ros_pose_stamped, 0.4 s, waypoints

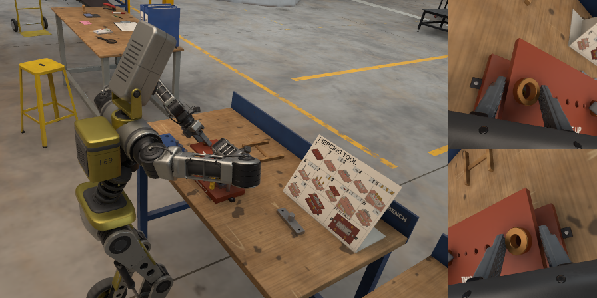R 436 -127 154, 54 35 -76, -2 -90 -43, 48. L 436 84 153, 55 -38 -75, 1 -89 46, 49. Base. Camera -392 -1165 1032, 51 69 -51, 83 -55 10
right_pose: {position: {x: 0.4360, y: -0.1269, z: 0.1541}, orientation: {x: -0.936, y: 0.072, z: -0.275, w: 0.208}}
right_gripper: {position: 0.0485}
left_pose: {position: {x: 0.4363, y: 0.0836, z: 0.1531}, orientation: {x: 0.931, y: 0.072, z: 0.278, w: 0.223}}
left_gripper: {position: 0.0486}
base: {forward: 0.0000, left: 0.0000, turn_left: 0.000}

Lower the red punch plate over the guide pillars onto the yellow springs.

right_pose: {position: {x: 0.4337, y: -0.1113, z: 0.1595}, orientation: {x: -0.929, y: 0.052, z: -0.285, w: 0.230}}
right_gripper: {position: 0.0383}
left_pose: {position: {x: 0.4340, y: 0.0685, z: 0.1576}, orientation: {x: 0.925, y: 0.051, z: 0.288, w: 0.242}}
left_gripper: {position: 0.0384}
base: {forward: 0.0002, left: 0.0000, turn_left: 0.000}
